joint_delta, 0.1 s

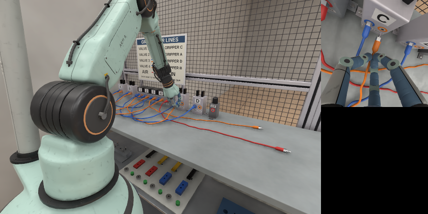R joints -17 32 99 139 -22 -30, 590 132 62, 45 -9 -89, -12 -99 3, 1, tips 0 -15 147, 6 1 149, -4 2 148. Torso joints 286. Base. Camera -149 -323 366, 74 58 -34, 61 -79 -2

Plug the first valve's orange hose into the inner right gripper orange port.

R502506492503500496509t500514493i477490485m520489486 B500500500
